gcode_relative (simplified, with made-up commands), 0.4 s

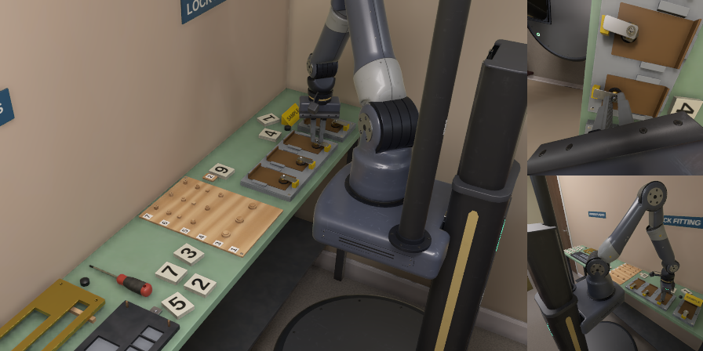R 326 -253 43, 0 1 -100, 89 46 0, 12. Base. Camera -260 1253 1008, 37 -74 -57, -89 -46 2

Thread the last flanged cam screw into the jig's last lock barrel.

G91 G1 X-0.3 Y0.5 Z0.2 A0.0 B0.0 C0.1 S2.0
